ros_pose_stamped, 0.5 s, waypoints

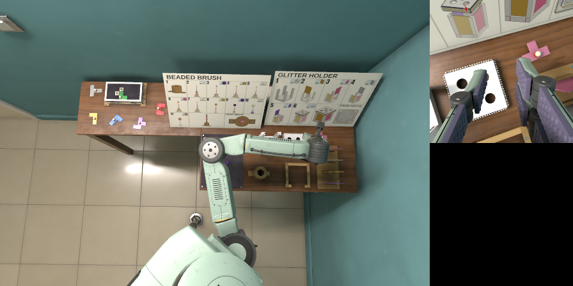R 768 26 139, 44 8 -89, 38 -92 11, 30. Base. Camera 319 187 1296, 14 11 -98, 65 -76 1
pose: {position: {x: 0.7675, y: 0.0258, z: 0.1387}, orientation: {x: 0.952, y: 0.202, z: 0.229, w: 0.008}}
gripper: {position: 0.0303}
base: {forward: 0.0000, left: 0.0000, turn_left: 0.000}

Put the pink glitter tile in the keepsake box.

pose: {position: {x: 0.8447, y: -0.0266, z: 0.0570}, orientation: {x: 0.874, y: 0.485, z: 0.017, w: 0.004}}
base: {forward: -0.0002, left: 0.0002, turn_left: 0.000}
